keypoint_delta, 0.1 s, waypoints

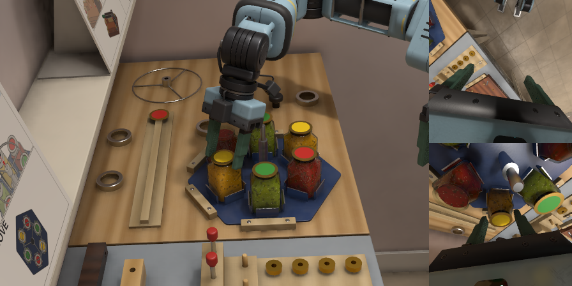R -28 714 987, -23 94 -25, 74 1 -67, 57. L 302 553 695, 0 100 0, 67 0 -74, 110. Base. Camera 805, -4 57 82, 100 6 0

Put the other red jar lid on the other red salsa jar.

R500483502499500499499499499 L500500500 B500500500
